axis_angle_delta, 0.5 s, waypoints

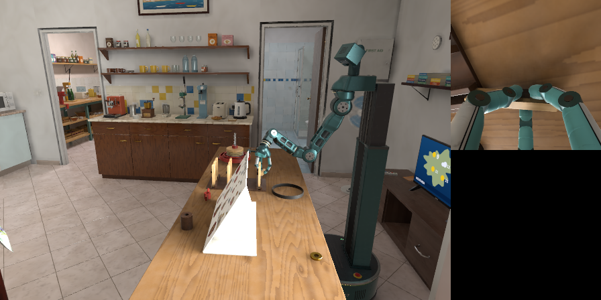R 527 90 25, 2 17 -98, -70 -70 -14, 13, tips 0 -14 152, 12 7 153, -15 9 152. Base. Camera 503 1736 635, 15 -95 -28, -99 -15 0

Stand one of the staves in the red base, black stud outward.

position: 1.1 -1.3 6.8; rotation: -0.42 -0.62 0.67 12.6; gripper: 1.4; thumb: 0.0 2.2 -1.4; index: -2.8 -1.6 -2.2; middle: 2.9 -1.7 -2.1
base: 0.0 0.0 0.0
